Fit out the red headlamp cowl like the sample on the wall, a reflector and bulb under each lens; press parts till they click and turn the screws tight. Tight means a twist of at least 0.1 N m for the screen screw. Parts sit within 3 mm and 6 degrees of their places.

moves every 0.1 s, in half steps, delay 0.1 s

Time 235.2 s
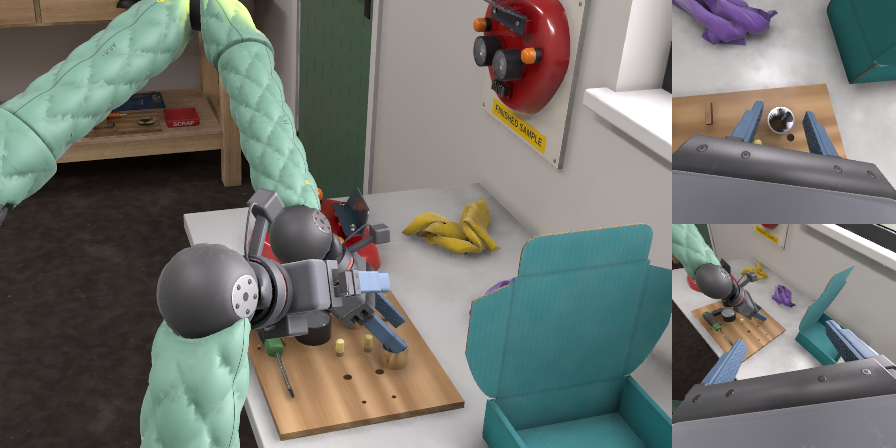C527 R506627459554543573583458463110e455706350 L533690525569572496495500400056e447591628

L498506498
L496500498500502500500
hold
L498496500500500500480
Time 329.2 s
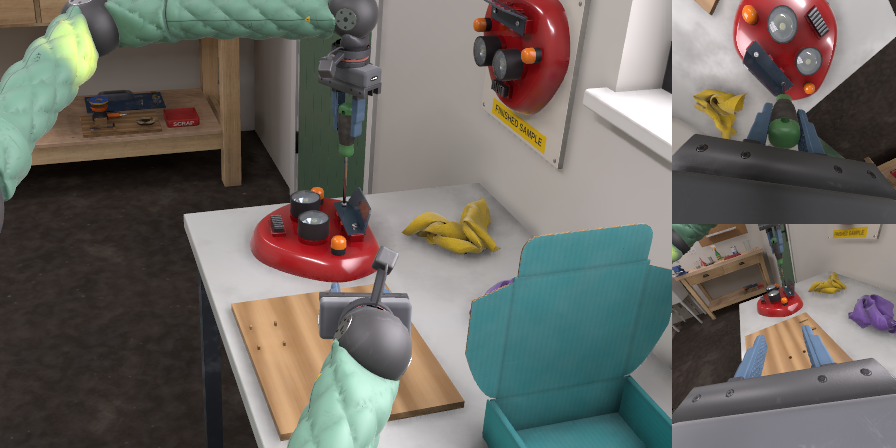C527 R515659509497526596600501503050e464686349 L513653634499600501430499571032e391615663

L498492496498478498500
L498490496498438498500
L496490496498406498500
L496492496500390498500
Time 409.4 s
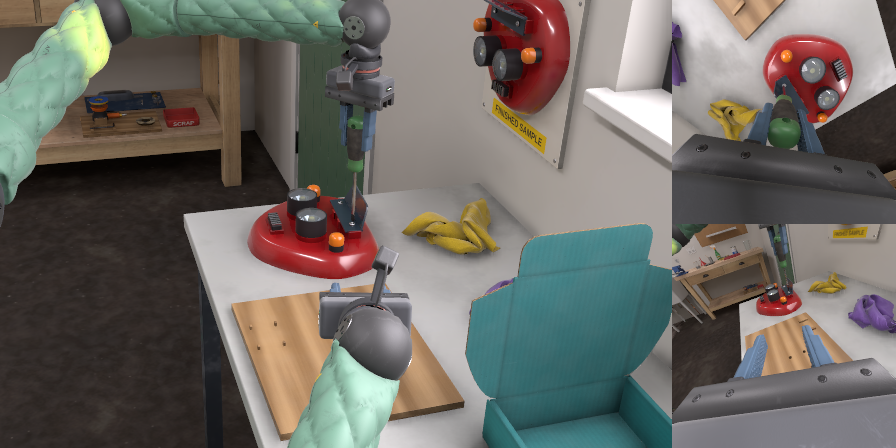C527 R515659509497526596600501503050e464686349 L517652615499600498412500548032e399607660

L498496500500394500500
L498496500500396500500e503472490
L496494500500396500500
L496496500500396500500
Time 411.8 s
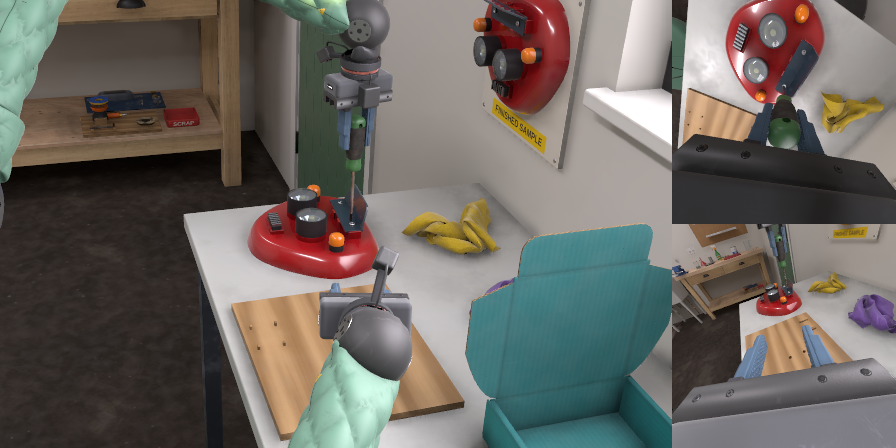C527 R515659509497526596600501503050e464686349 L516652616498600502587501549032e398552627

hold
Le519518511
L498498498e518528521
L498506500e520532525
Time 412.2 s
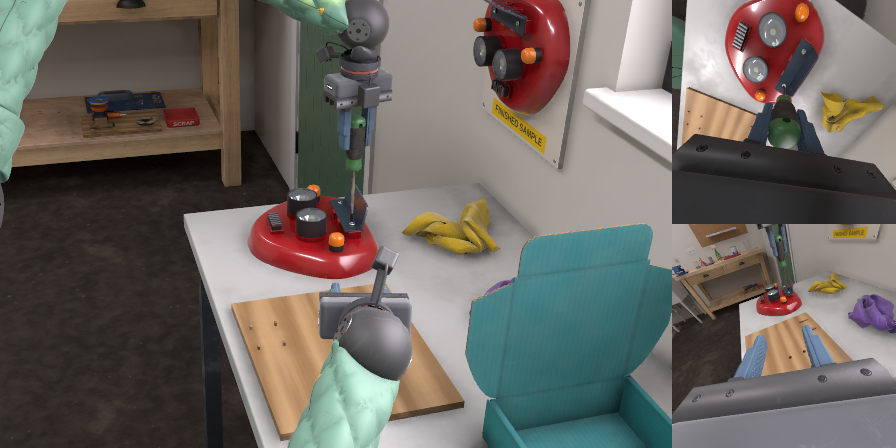C527 R515659509497526596600501503050e464686349 L516652615499600502587500549032e397553628

L498512498500508500500e520534527
L498508496500546500500e515550539
L498502498500588500500e510564549
L498502500500608500500
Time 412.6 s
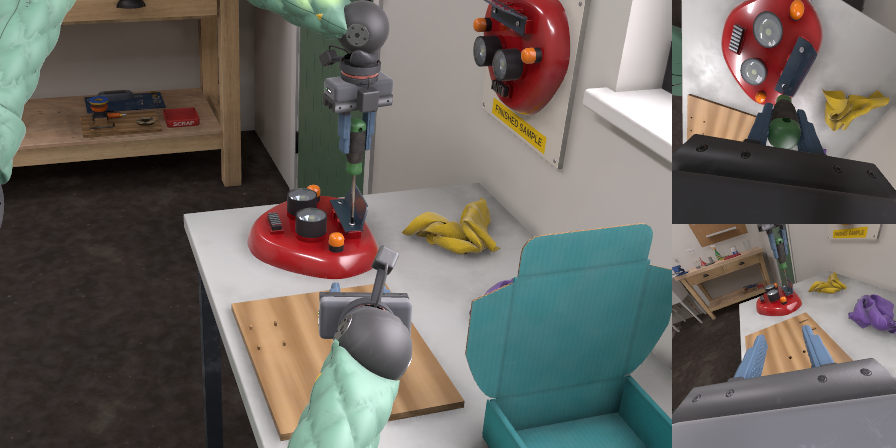C527 R515659509497526596600501503050e464686349 L516654616499600503590500543032e397560635

L498502498500614500500
L500502498498612500500
L500502496498614500500
L498502496498614500500
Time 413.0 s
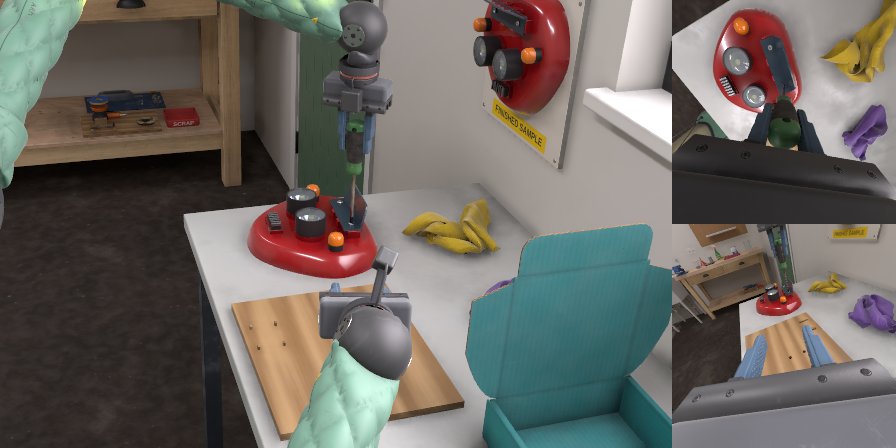C527 R515659509497526596600501503050e464686349 L517654616501600504590501457032e395573645

L498502496498614498500
L498502496496614498500e511578537
L498502496496612498500
L498502496498614500500
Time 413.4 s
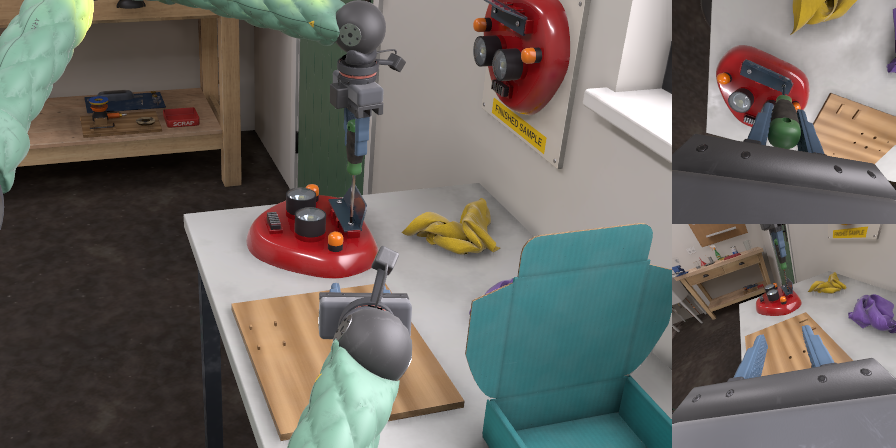C527 R515659509497526596600501503050e464686349 L517654616502600502529502404032e395587653

L498502494498610500500
L498502496498584498500
L498502496498554498500
L498502496498530498500
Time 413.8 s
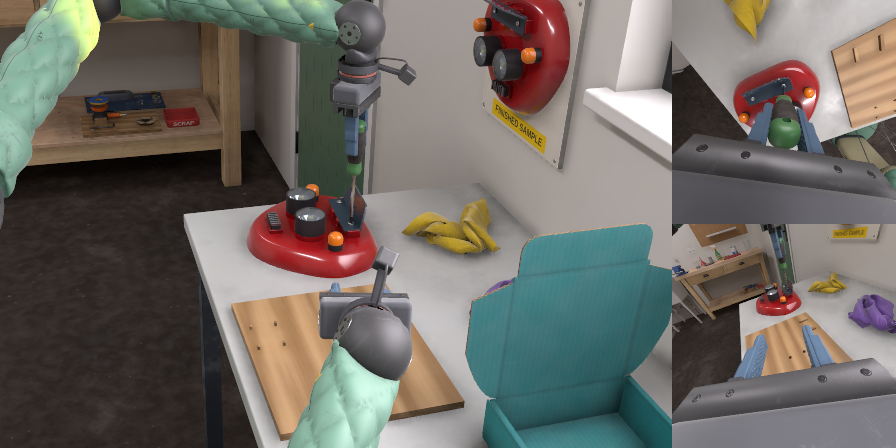C527 R515659509497526596600501503050e464686349 L517654615502600500456501410032e395597657

L498502496498518498500
L498502498498514498500
L498502498498514498500
L498502498498514498500
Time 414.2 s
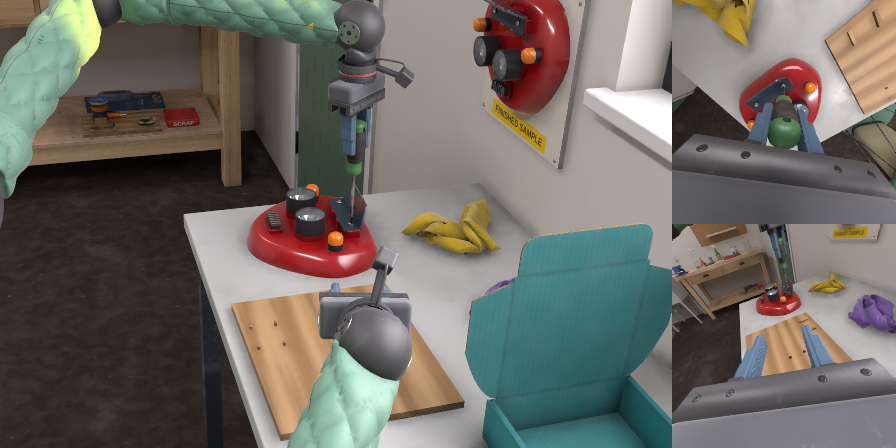C527 R515659509497526596600501503050e464686349 L517654615502600499442501419032e396599658

L498502496500514498500
L498502496500522498500
L498502496498532498500
L498502498498538498500e512502497
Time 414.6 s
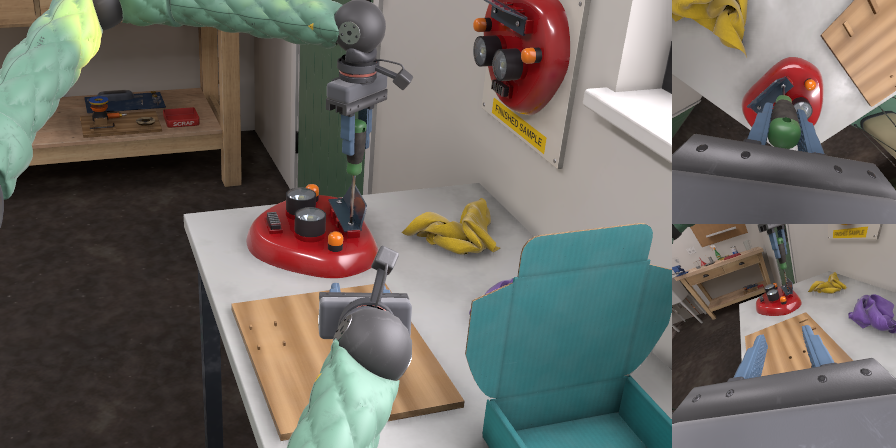C527 R515659509497526596600501503050e464686349 L517654615502600499432501427031e396600658

L498502498498538498500
L498502498500528498500
L498502498500518498500
L498502498500512498500
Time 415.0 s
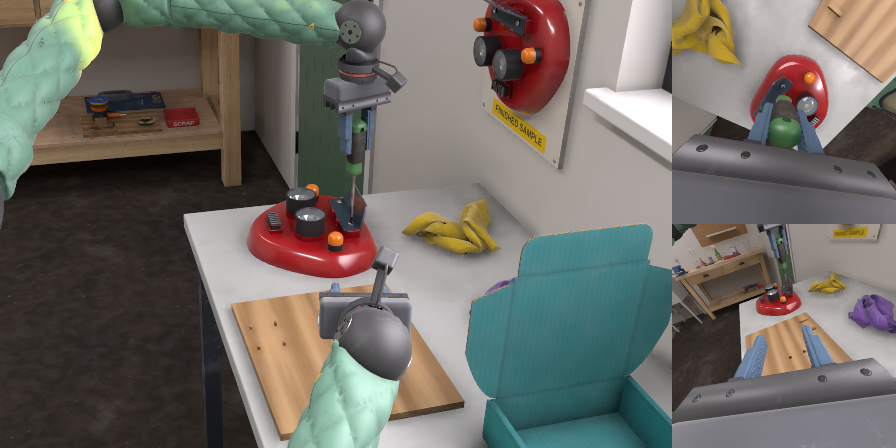C527 R515659509497526596600501503050e464686349 L517654615501600498417500444031e396601659

L498502498500512498500
L498502498500514498500
L498502498500514498500
L498502498500522498500
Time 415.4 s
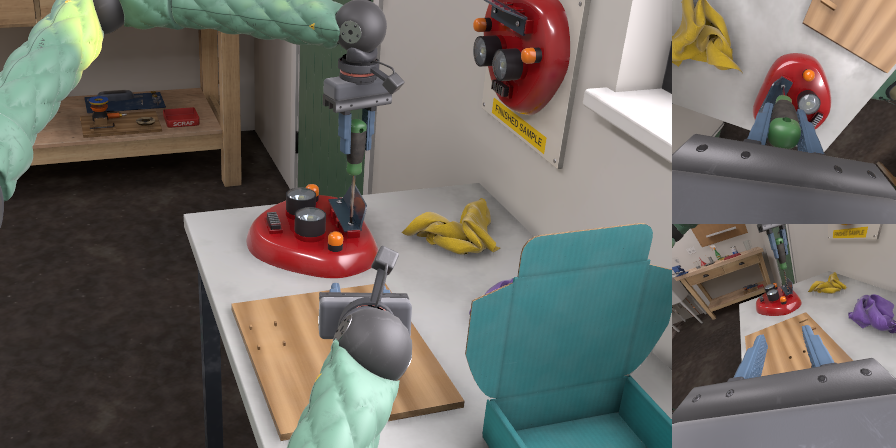C527 R515659509497526596600501503050e464686349 L517654615501600498411500454031e396602659

L498502498500532498500
L498502498500538498500
L498502498500536498500
L498502498500528498500
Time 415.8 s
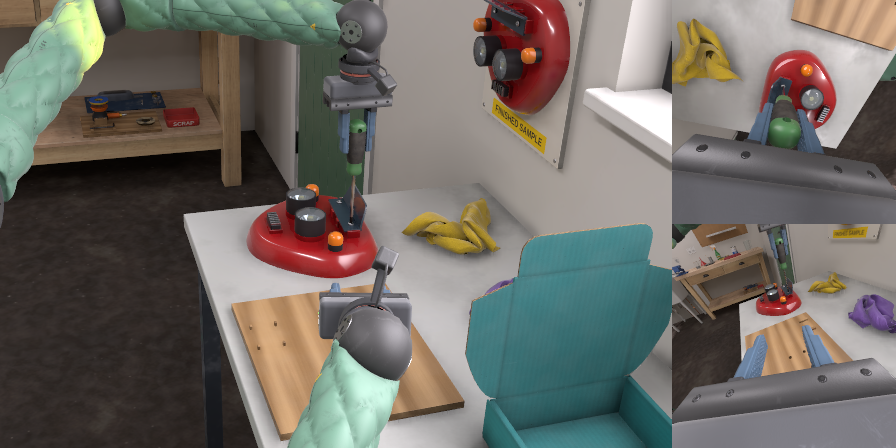C527 R515659509497526596600501503050e464686349 L517654615500600498404499474031e397603659

L498502498500518498500
L498502498500514498500
L498502498500512498500
L498502498500512498500
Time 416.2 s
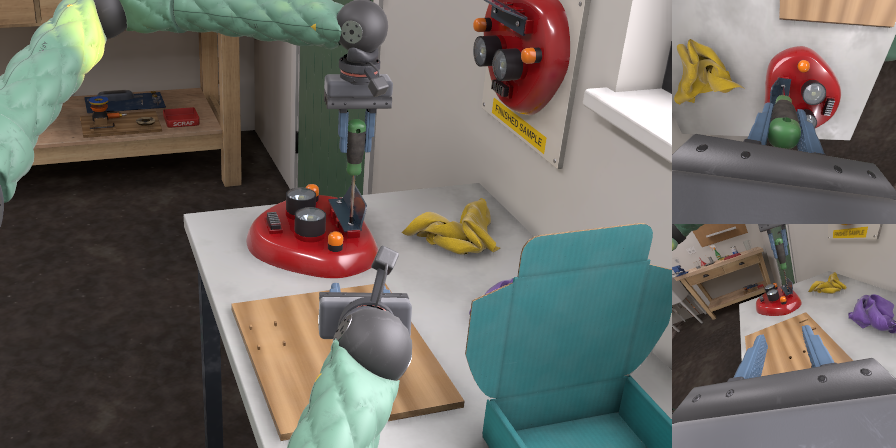C527 R515659509497526596600501503050e464686349 L516654615500600497401499489031e397604659

L498502498500514498500
L498502498498524498500
L498502498498532498500
L498502498500536498500
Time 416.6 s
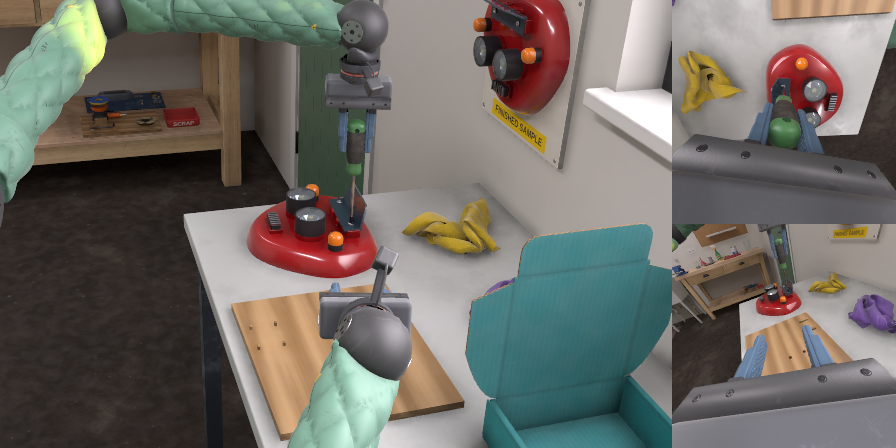C527 R515659509497526596600501503050e464686349 L516654615499600497400499502031e397605659

L498502498500538496500
L500502498500528496500
L500502498498518498500
L500502498498514498500
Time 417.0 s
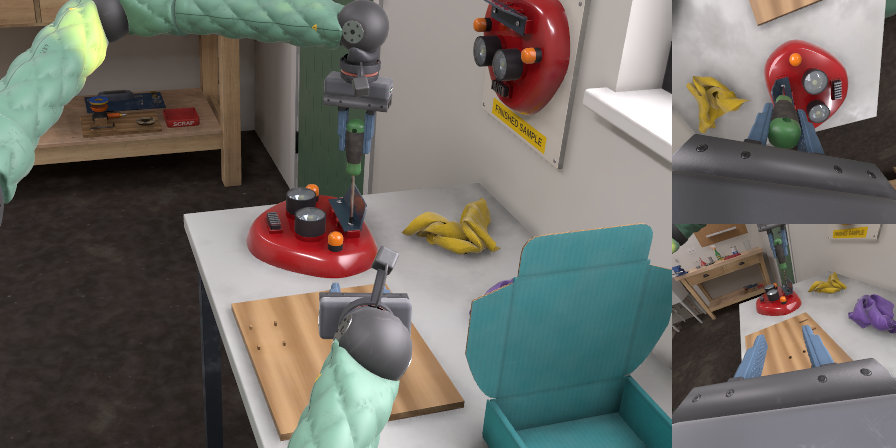C527 R515659509497526596600501503050e464686349 L516654615498600497403499525031e398606660

L498502496500514496500
L498502496500512496500
L498502498498514496500
L500502498498524496500
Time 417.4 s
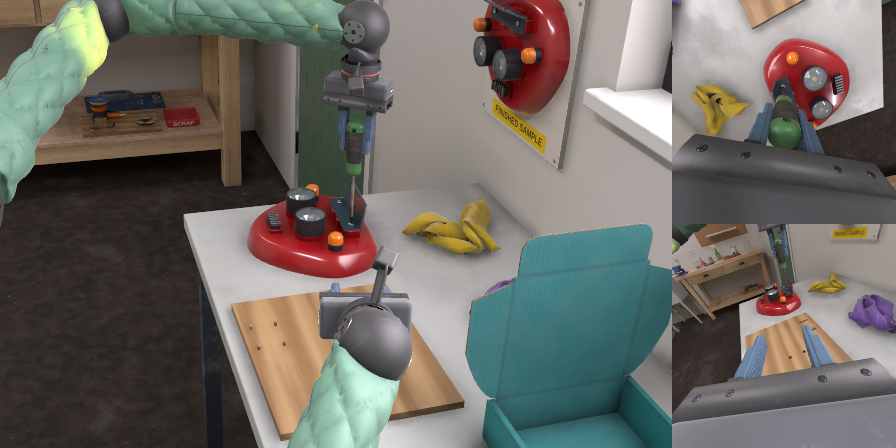C527 R515659509497526596600501503050e464686349 L516654615498600498406499535031e398606660

L500502498498534496500
L500502496500538496500
L498502496498536496500
L498502498498528496500
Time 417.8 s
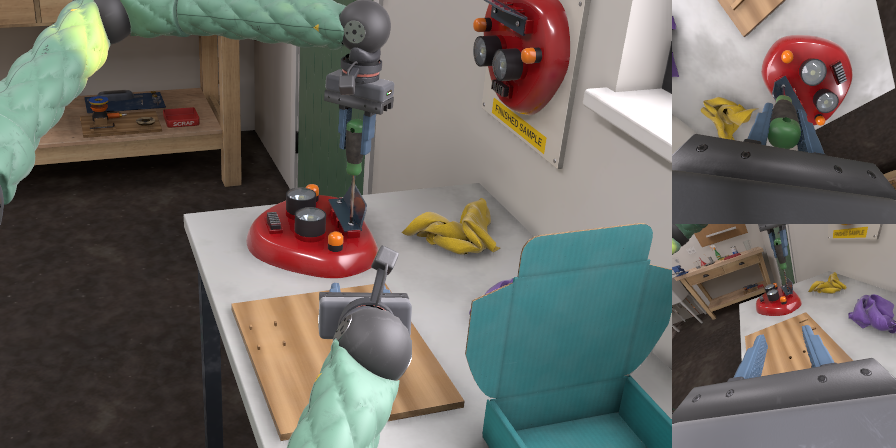C527 R515659509497526596600501503050e464686349 L516654615497600498416499554031e399607660

L498502498498518496500
L500502496498514498500
L500502496498512498500
L500502496498512496500
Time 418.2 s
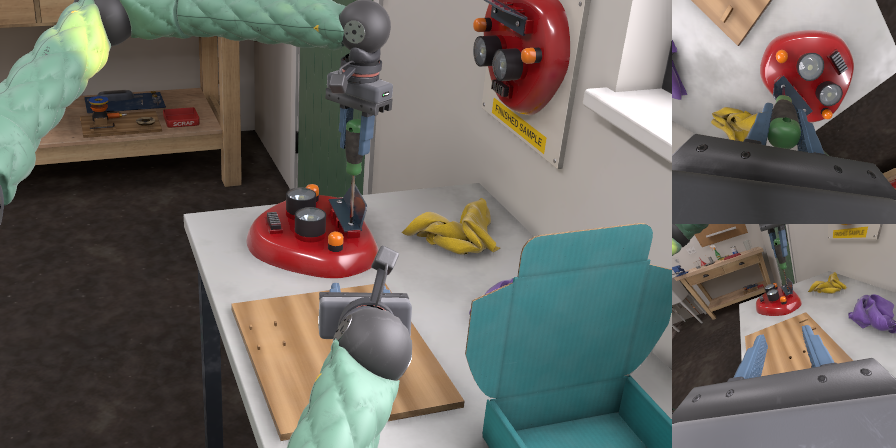C527 R515659509497526596600501503050e464686349 L516654615497600498425499567031e399607660

L498502496498514496500
L498502496498524496500
L498502496498530498500
L498502496498522498500
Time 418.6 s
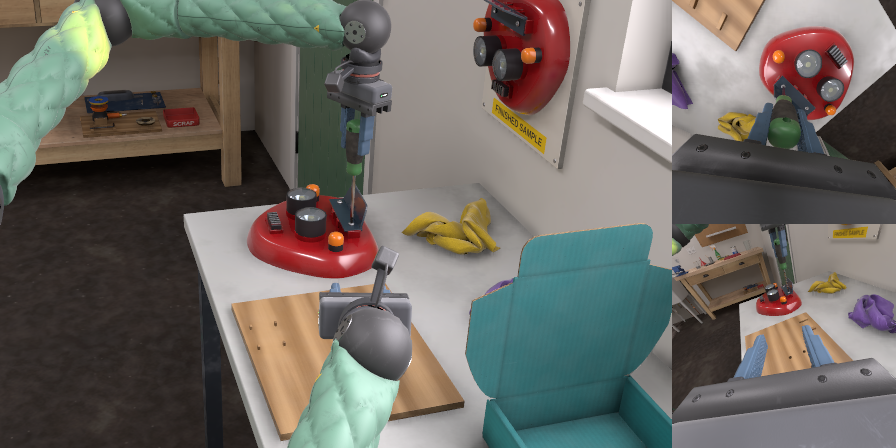C527 R515659509497526596600501503050e464686349 L516654615497600498434499575031e399608660

hold
hold
L498502498498514498500
L498502498498524498500e512506499
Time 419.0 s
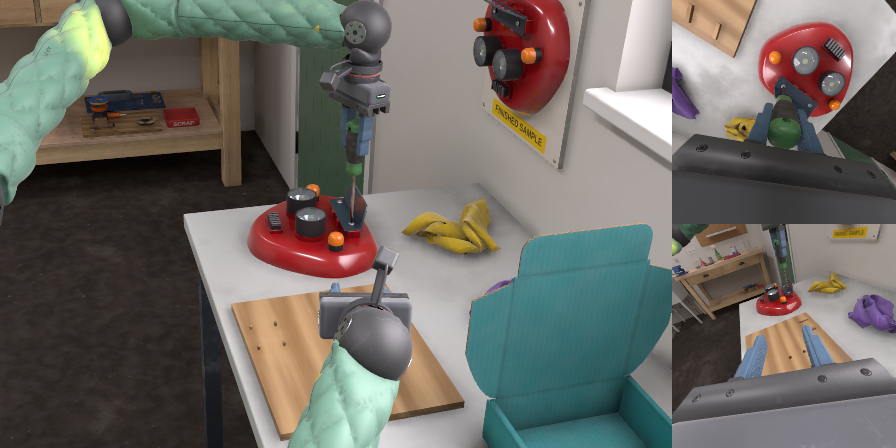C527 R515659509497526596600501503050e464686349 L516654615497600499441499581031e399608660

L498502496498518498500
hold
hold
L498502496498506498500
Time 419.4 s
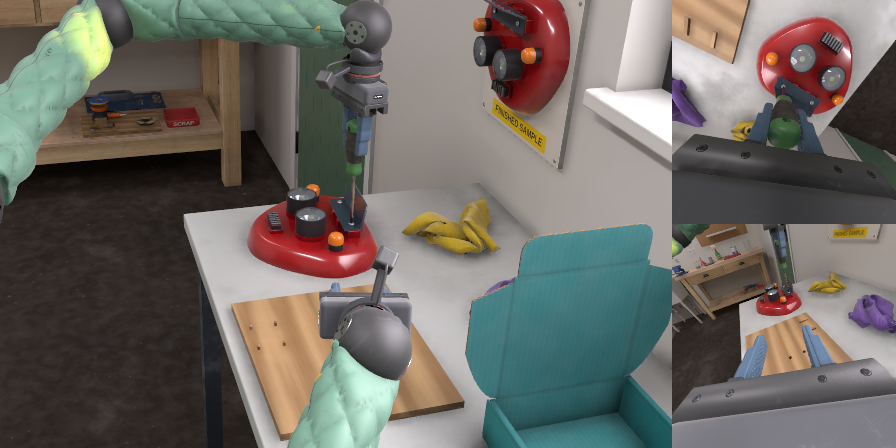C527 R515659509497526596600501503050e464686349 L516654615496600499450499587031e400609660

L498502496498512498500
hold
hold
hold
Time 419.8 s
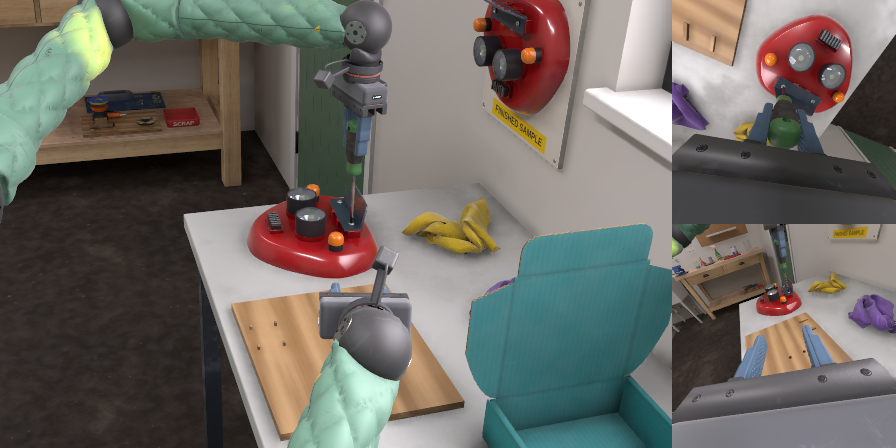C527 R515659509497526596600501503050e464686349 L516654615496600499454499589031e400609660

L498490496498488498500
L498480496498474498500
L498472498498456498500
L496472502500440498500
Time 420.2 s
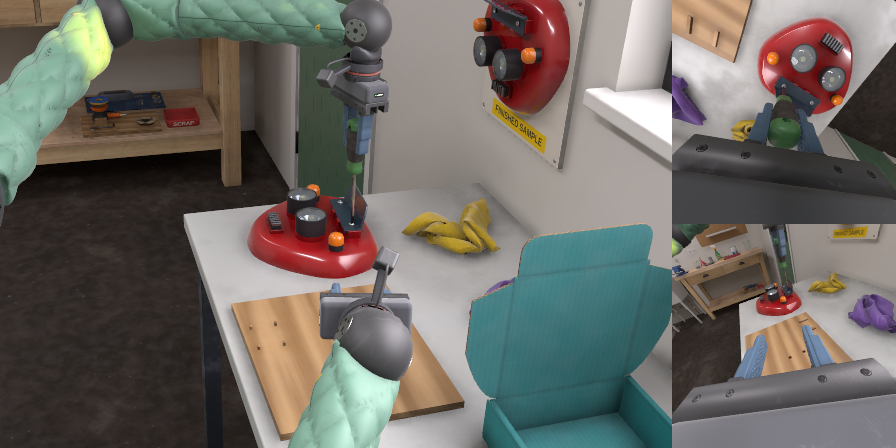C527 R515659509497526596600501503050e464686349 L517653615497600498446500584031e399609660

L493478515500434500500
L490484531500434500500e496504502
L488490547500434500500
L484494557500434500500
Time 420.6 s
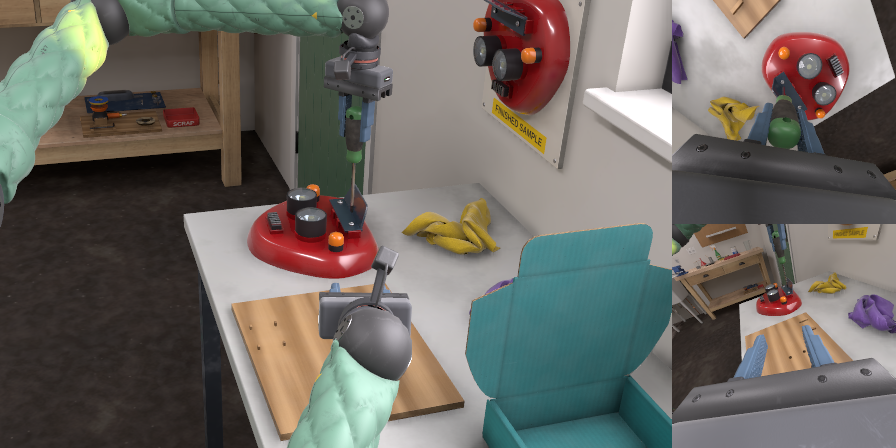C527 R515659509497526596600501503050e464686349 L516648618499600497414501552031e397608661

L483496560500432500500
L482498558500432500500
L486500549500436502500
L487504539500436502500e498522504
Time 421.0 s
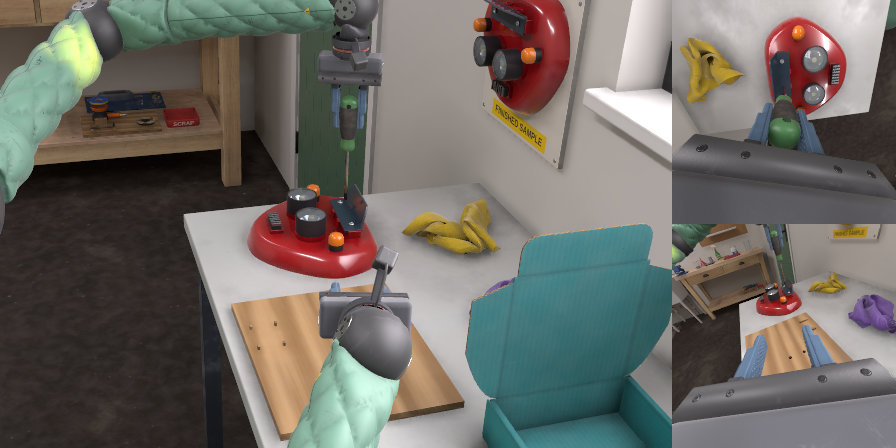C527 R515659509497526596600501503050e464686349 L513648631501600496400501504031e392618664

L490510523502432500500e498522504
L493514511502438500500e500512502
L494506502500462500500
L494500498500486500500
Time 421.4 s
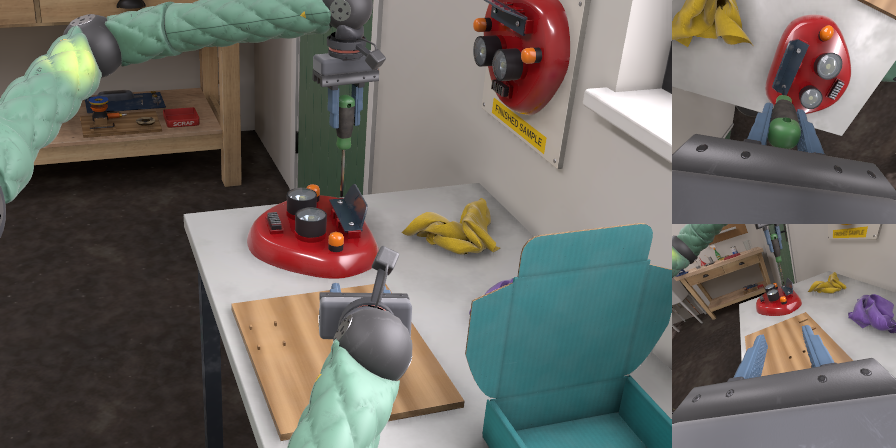C527 R515659509497526596600501503050e464686349 L512651637502600497410500457031e391625666

hold
hold
hold
hold
L494498500
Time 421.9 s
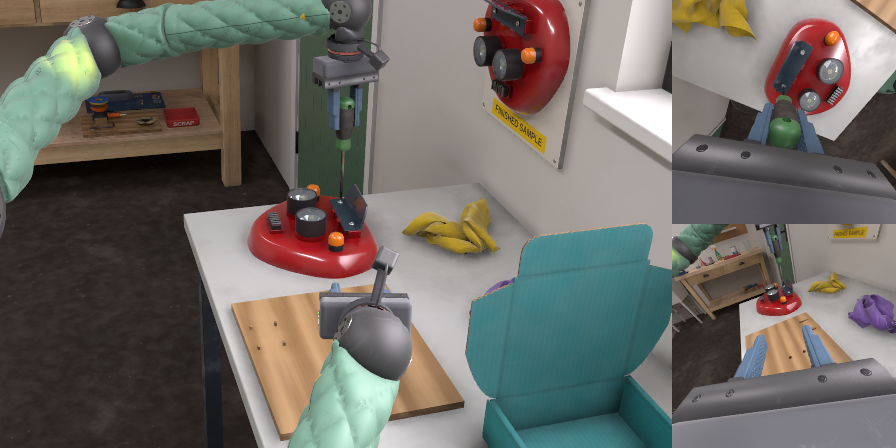C527 R515659509497526596600501503050e464686349 L512651637502600497413500452031e390626666

L492498501
L492498501
hold
hold
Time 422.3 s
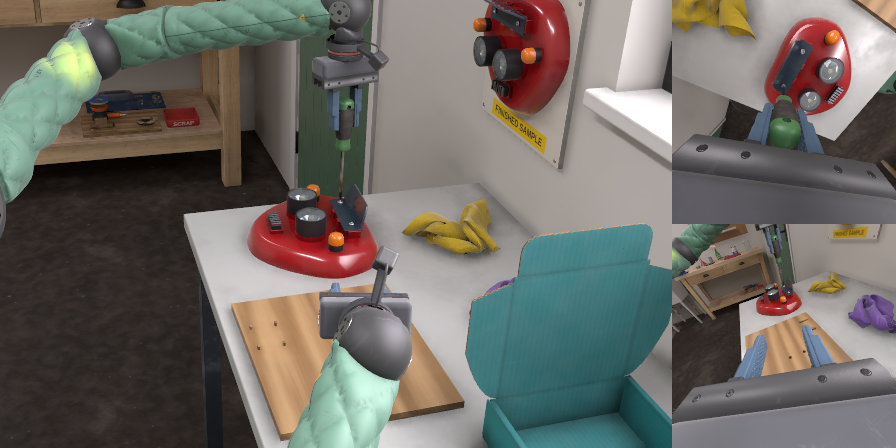C527 R515659509497526596600501503050e464686349 L512652637502600497412500452031e390627666

L492498501e502476496
L492500501e496472496
L492506501e496470496
L494512498500502500500e498474496
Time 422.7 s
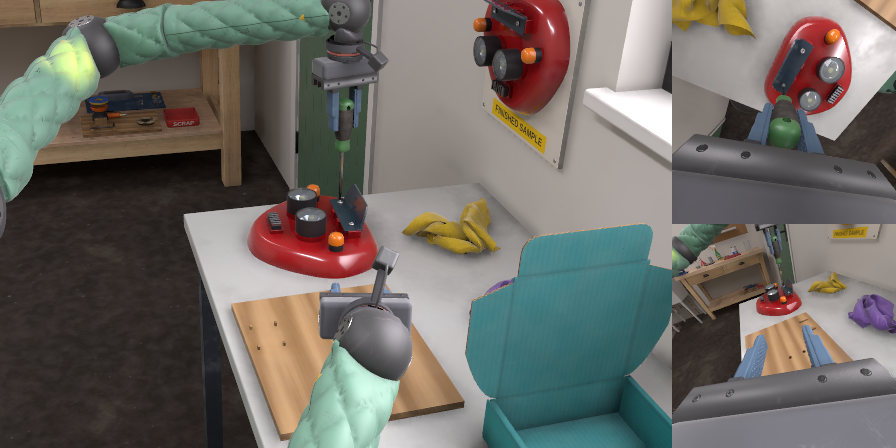C527 R515659509497526596600501503050e464686349 L512652638502600497412500452031e390625666

L494506500500508500500e500486498
L494502500500514500500e506494498
L494502500500518500500
L494502498500520500500
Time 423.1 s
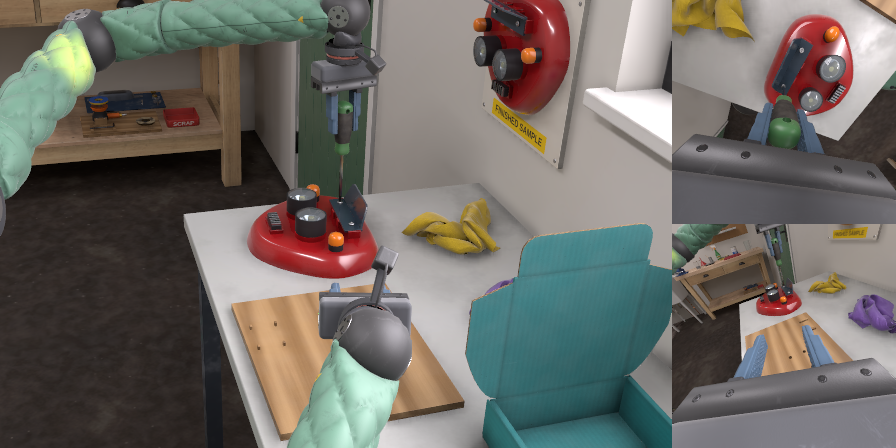C527 R515659509497526596600501503050e464686349 L511654638502600496410500457031e388623666

L494502498502520500500
L494502498502518500500
L494502500500512500500
L494502500
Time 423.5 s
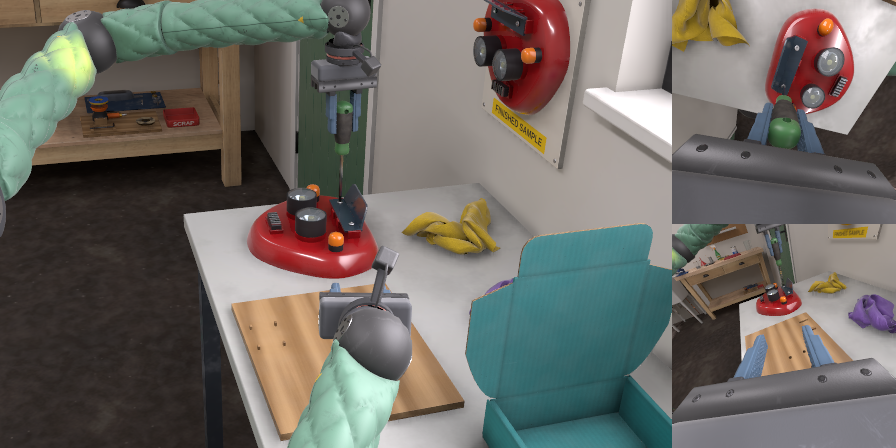C527 R515659509497526596600501503050e464686349 L511654637502600496405501468031e389623666

hold
hold
L494492498502486502500
L496478498502474502500
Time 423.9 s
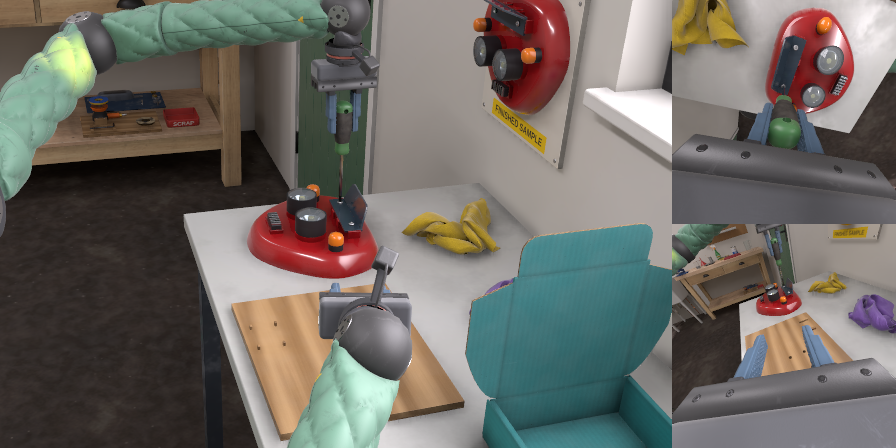C527 R515659509497526596600501503050e464686349 L511654638502600496405501470031e389624666

L496462498500482500500
L494448496500496498500
L495436482496506498500
L495430460490508499500
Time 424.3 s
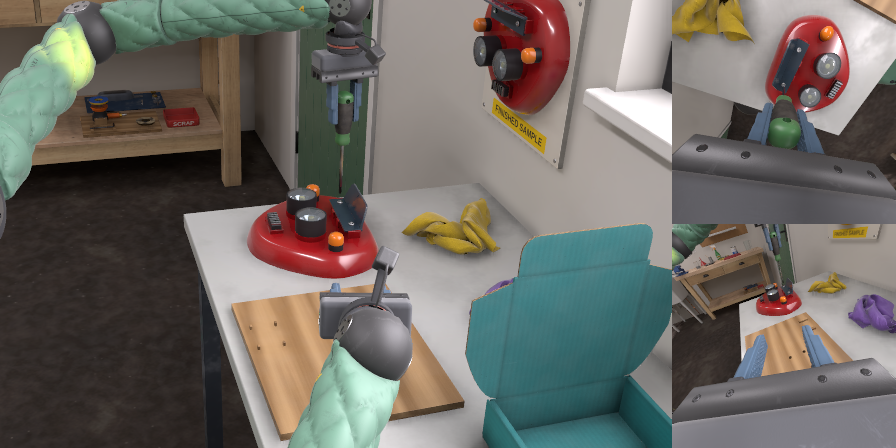C527 R515659509497526596600501503050e464686349 L511648637502600496409500459031e388618665

L498458428482508499500
L498496400474508498500
L500518390472510498500
L499522388470510498500
